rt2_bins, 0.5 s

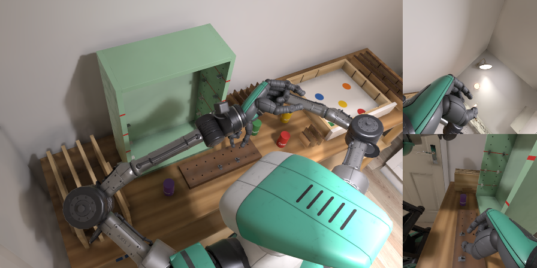R 445 -192 132, -45 24 -86, 35 93 7, 10, tips 15 29 125, 15 65 126, 7 44 74, -10 40 66, -21 39 60. L 282 -159 575, -63 -77 11, -76 58 -30, 9, tips 15 -30 124, 15 -65 125, 7 -43 74, -10 -40 66, -22 -39 59. Base. Camera -32 327 1126, 47 -34 -81, -46 -88 10

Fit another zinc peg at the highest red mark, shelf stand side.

0 139 117 92 117 112 180 229 128 128 128 128 128 128 128 128 128 128 128 128 128 128 128 128 128 128 128 128 128 230 128 128 128 128 128 128 128 128 128 128 128 128 128 128 128 128 128 128
